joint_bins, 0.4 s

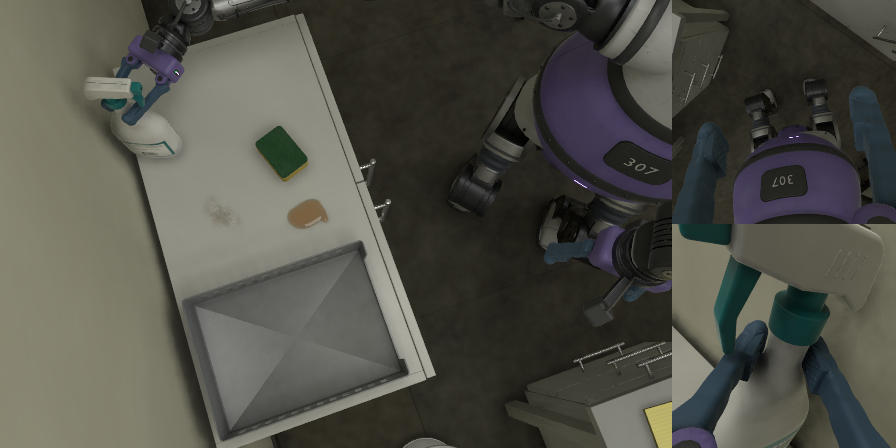R joints 2 72 15 47 -38 37 -80, 490 -846 182, 98 -15 -14, -15 -99 0, 29. L joints 107 -4 -75 71 -78 108 -101, 439 -75 311, 0 0 -100, 0 -100 0, 100. Torso joints 179. Camera 683 -347 1046, -20 -9 -98, -44 90 0

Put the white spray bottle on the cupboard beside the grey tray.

58 131 190 176 113 116 161 0 132 134 118 161 116 84 120 184 128
